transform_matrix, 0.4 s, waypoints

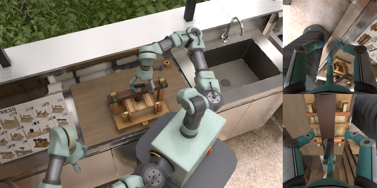R 402 -176 246, 5 9 -99, -48 88 5, 87, tips 0 -53 147, 45 26 146, -42 27 147. L 330 342 304, 0 -1 -100, 86 50 0, 44, tips 0 30 147, 26 -15 147, -26 -15 146. Base. Camera -120 463 1352, 36 -44 -82, -77 -64 0
right matrix: -0.876 -0.480 0.054 0.402 -0.474 0.876 0.088 -0.176 -0.089 0.051 -0.995 0.246; gripper: 0.087; thumb: 0.000 -0.053 0.147; index: 0.045 0.026 0.146; middle: -0.042 0.027 0.147
left matrix: -0.503 0.864 -0.001 0.330 0.864 0.503 -0.006 0.342 -0.005 -0.004 -1.000 0.304; gripper: 0.044; thumb: 0.000 0.030 0.147; index: 0.026 -0.015 0.147; middle: -0.026 -0.015 0.146
base: 0.000 0.000 0.000

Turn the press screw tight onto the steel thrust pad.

right matrix: -0.876 -0.478 0.058 0.413 -0.473 0.877 0.089 -0.228 -0.094 0.051 -0.994 0.245; gripper: 0.089; middle: -0.047 0.026 0.147
left matrix: -0.503 0.864 -0.001 0.330 0.864 0.503 -0.005 0.341 -0.004 -0.003 -1.000 0.305; thumb: 0.000 0.029 0.147; index: 0.025 -0.015 0.146; middle: -0.026 -0.014 0.146
